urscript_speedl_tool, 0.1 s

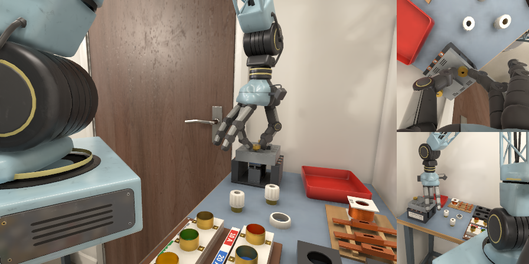R 166 134 615, -2 100 -1, -96 -2 -26, 19, tips 0 -23 176, 30 105 171, 0 20 177, -30 106 170. Camera 264, 0 17 99, 100 0 0

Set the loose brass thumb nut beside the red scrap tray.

speedl(in_tool([-0.003, 0.004, -0.016, 0.00, 0.00, 0.00]), a=5)
rq_move(247)
set_thumb([0.000, 0.000, 0.000])
set_index([0.000, 0.000, 0.000])
set_middle([0.000, 0.000, 0.000])
set_ring([0.000, -0.021, 0.014])
